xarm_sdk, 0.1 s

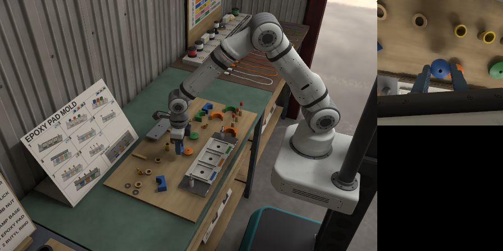R 531 220 70, 0 0 -100, 24 -97 0, 35. Base. Camera 96 1122 986, 31 -71 -63, -92 -40 0
arm.set_servo_cartesian([530.7, 220.1, 70.3, 179.9, 0.2, 13.8])
arm.set_gripper_position(273)
base.move(0.0, 0.0, 0.0)

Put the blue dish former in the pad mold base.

arm.set_servo_cartesian([483.2, 242.0, 76.5, 180.4, 0.3, 28.0])
arm.set_gripper_position(231)
base.move(0.1, 0.0, 0.0)
